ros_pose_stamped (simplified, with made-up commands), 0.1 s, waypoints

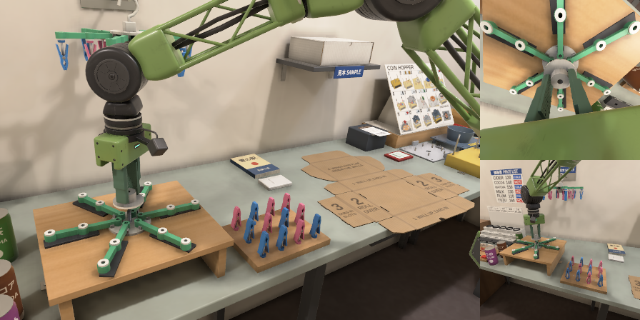R 1010 144 147, 0 0 -100, 16 99 0, 29. Base. Camera 751 712 497, 8 -92 -40, -99 -11 7
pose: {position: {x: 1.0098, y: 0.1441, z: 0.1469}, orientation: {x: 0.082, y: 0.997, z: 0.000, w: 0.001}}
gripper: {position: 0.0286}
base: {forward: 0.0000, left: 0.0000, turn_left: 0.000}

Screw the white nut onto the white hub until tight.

pose: {position: {x: 1.0102, y: 0.1449, z: 0.1373}, orientation: {x: 0.081, y: 0.997, z: 0.000, w: 0.001}}
gripper: {position: 0.0011}
